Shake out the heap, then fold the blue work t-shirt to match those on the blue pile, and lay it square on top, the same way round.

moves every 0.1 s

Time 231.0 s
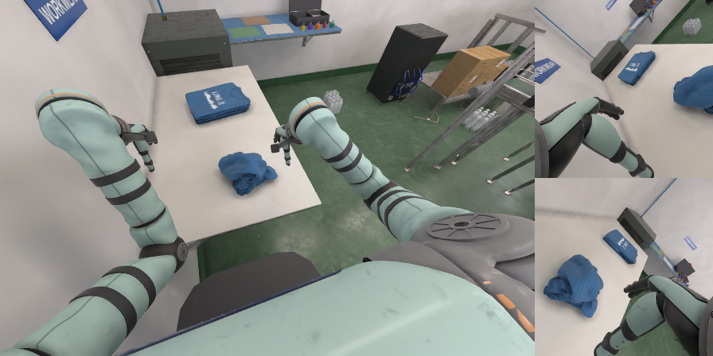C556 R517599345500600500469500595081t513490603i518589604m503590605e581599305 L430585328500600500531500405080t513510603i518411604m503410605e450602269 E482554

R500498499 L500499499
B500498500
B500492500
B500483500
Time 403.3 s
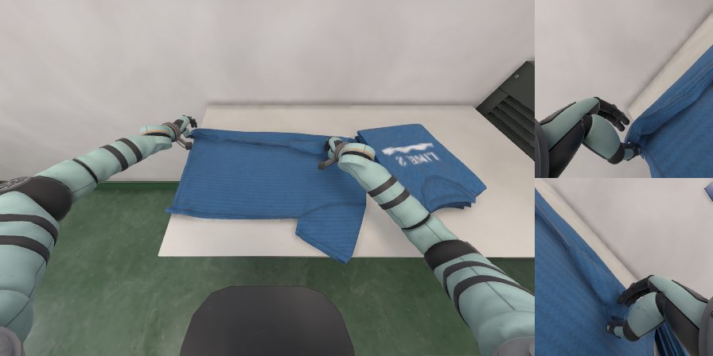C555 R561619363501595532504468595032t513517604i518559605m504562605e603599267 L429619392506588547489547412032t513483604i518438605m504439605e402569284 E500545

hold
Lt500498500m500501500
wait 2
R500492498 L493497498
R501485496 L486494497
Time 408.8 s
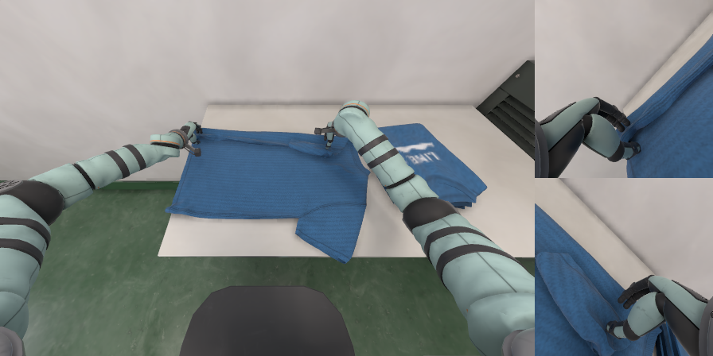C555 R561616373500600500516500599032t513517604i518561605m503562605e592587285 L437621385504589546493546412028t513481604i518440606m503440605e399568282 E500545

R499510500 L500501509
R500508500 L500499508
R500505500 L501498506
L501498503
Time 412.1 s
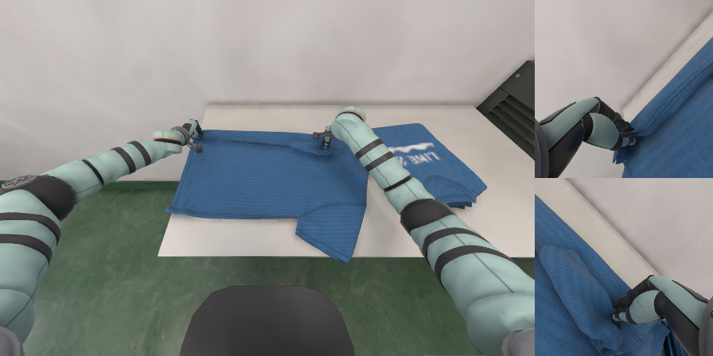C555 R561620374500600500516500599000t513533606i518543606m503540606e591589285 L436621389504588546493547412000t513470606i518460605m504458605e403569285 E500545

Rt507546469
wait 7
R500493500501500500500 L500496500
R500487502502499500500 L500494501499500501500
R501480504504498499500 L501491503498500501500
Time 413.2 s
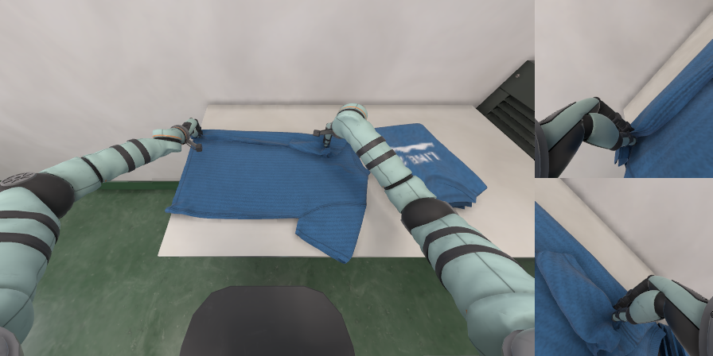C555 R561618374500600501516499599000t513533606i518543606m503540606e592588285 L436620390504589546493546411000t513470606i518460605m504458605e403567285 E500545

R501476506505498499500t507546469 L501489505498500500500
R501475508505497500500 L500489505498500500500
R501475509505497500500 L500489504498500501500t507454469e507484510
R501476510505498499500 L501489504498500501500e508484510
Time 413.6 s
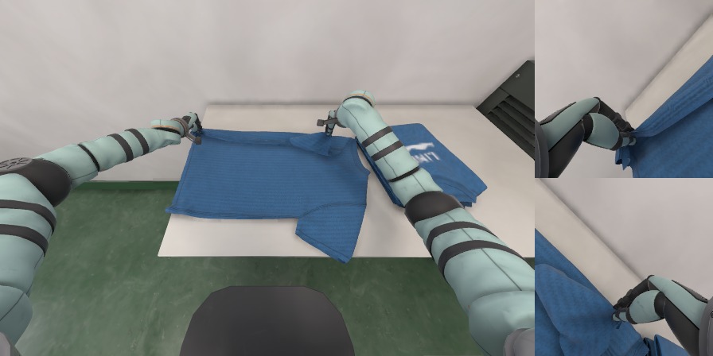C555 R561606379501600510511490599000t513534606i518543606m503540606e592584287 L436616393503590543493543410000t513470606i518460605m504458605e404561289 E500545

R501477510505498499500 L500489504497499500500
R501477511505498499500 L500490504
R500478512505498500500 L501490504499500501500
R500479513505499500500 L500491504
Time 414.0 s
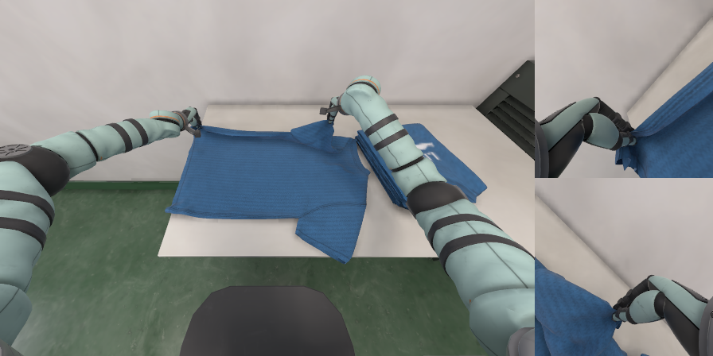C555 R561598384501599516508484598000t513534606i518543606m503540606e592580291 L436613395502591540493540409000t513470606i518460605m504458605e407556291 E500545

R501479514505499500500 L500492504499500500500
R501480514504499500500 L500492504
R501480515504499500500 L500492503499500500500
R501480517505499499500 L500491503
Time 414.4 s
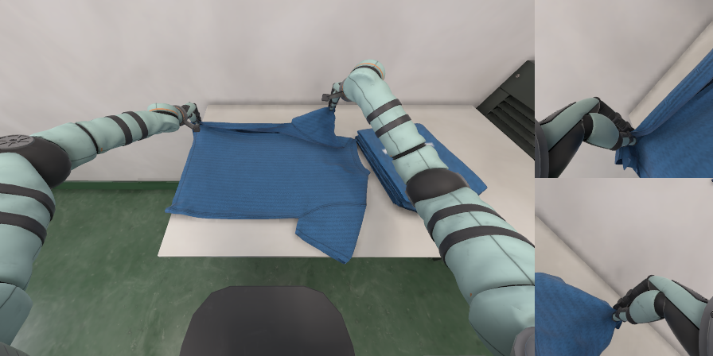C555 R562589393501597523507477597000t513534606i518543606m503540606e589574294 L436610398503592539493539408000t513470606i518460605m504458605e409553293 E500545

R501481518505499499500 L500492503499500500500
R501482518505499500500 L500493503
R501483518505499500500 L500494503
R501486515504499500500 L500494502
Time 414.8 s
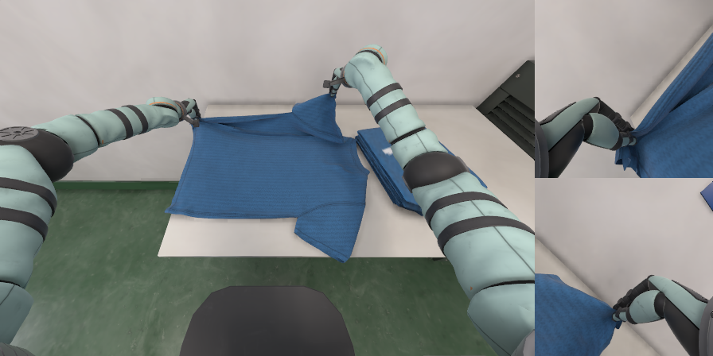C555 R562582402501596529505471596000t513534606i518543606m503540606e585567298 L436607400503592538493538408000t513470606i518460605m504458605e411550295 E500545

R501490510503499500500 L500495500
R500494504 L500497499
R500497500
hold
hold
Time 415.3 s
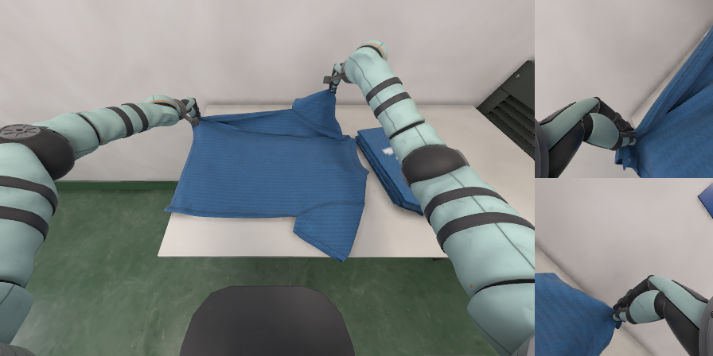C555 R562580404501595531504469595000t513534606i518543606m503541606e583564300 L436607400503592538493538408000t513470606i518460605m504458605e412550295 E500545

hold
hold
L501498496
L501498496499500500500
L500499496
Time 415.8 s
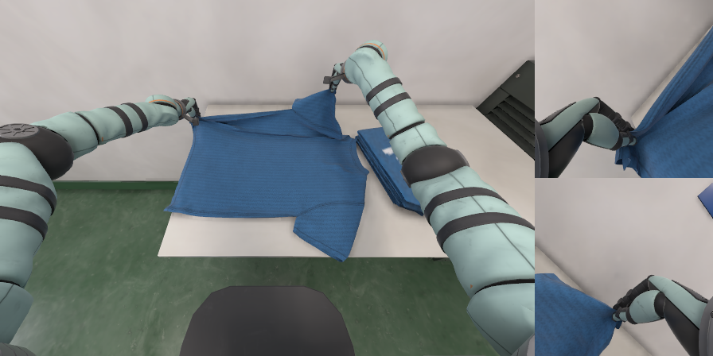C555 R562580404501595531504469595000t513534606i518543606m503541606e583564300 L436607400503593537493537408000t513470606i518460605m504458605e412549295 E500545

hold
hold
hold
hold
hold
hold
hold
hold
hold
hold
hold
hold
hold
hold
hold
hold
hold
hold
hold
hold
hold
hold
hold
hold
hold
hold
hold
hold
hold
hold
hold
hold
Li495529480
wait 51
Ri496471481
hold
hold
hold
hold
hold
hold
hold
hold
hold
hold
L501502495
R500498499 L501506492501500500500
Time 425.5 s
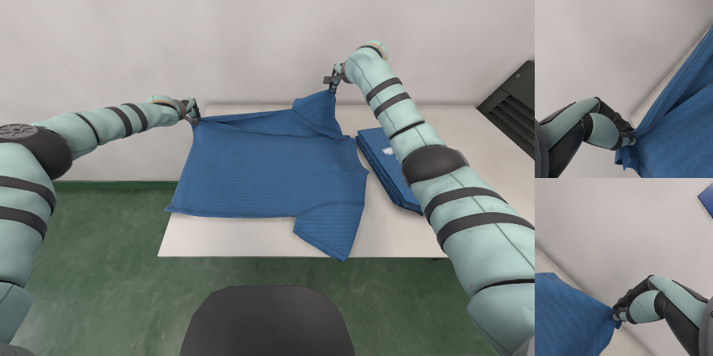C555 R562580404501595531504469595000t513534606i518543606m503540606e583564300 L436608399503593537493537407000t513470606i518460605m504458605e411550295 E500545

R500498500 L501510489502500500500
R501498500 L500513487
R501498500 L500515487501500500500
L501514487502500500500
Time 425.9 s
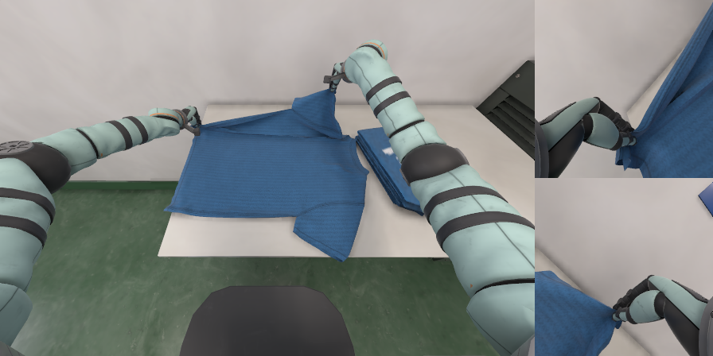C555 R562580405501595531504469595000t513534606i518543606m503540606e582563300 L436614395503592539493539408000t513469606i518460605m504458605e407556292 E500545

R501498499 L501511489
L501508492
L500503495501500500500
hold
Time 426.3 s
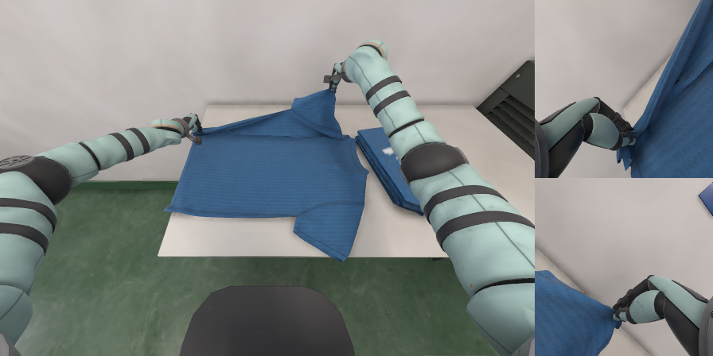C555 R562580405501595531504469595000t513534606i518543606m503540606e582563300 L436618392503591541493541409000t513469606i518460605m504458605e405561289 E500545

hold
Li495529480
hold
hold
L501498499
hold
hold
hold
L500498499
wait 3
Lt507455470i495528481
Lt505465481i497518489m500507495
Lt501491495i499496500m500493499
